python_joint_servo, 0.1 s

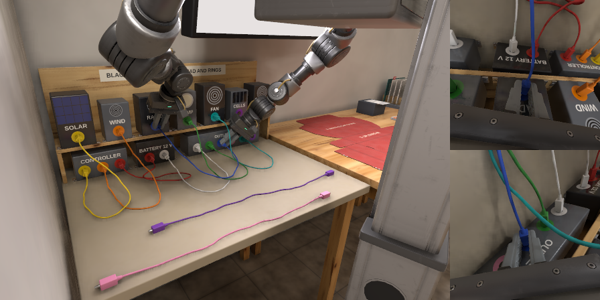R joints 35 44 -84 72 -3 -3 124, 536 -296 39, 56 42 -71, 27 72 64, 14. L joints 50 -3 -70 57 -34 -61 77, 626 -40 156, 54 -3 -84, 34 92 18, 14. Torso joints 917. Base. Camera -108 540 437, 56 -73 -38, -79 -61 2
right.servo_j([0.607, 0.774, -1.465, 1.260, -0.049, -0.047, 2.163])
right.gripper.move(0.014)
left.servo_j([0.866, -0.061, -1.215, 1.003, -0.588, -1.065, 1.346])
left.gripper.move(0.014)
torso.move(0.917)
base.move(0.000, 0.000, 0.000)

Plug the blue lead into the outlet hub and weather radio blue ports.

right.servo_j([0.596, 0.774, -1.457, 1.264, -0.022, -0.064, 2.154])
right.gripper.move(0.000)
left.servo_j([0.871, -0.053, -1.238, 1.013, -0.559, -1.049, 1.351])
left.gripper.move(0.000)
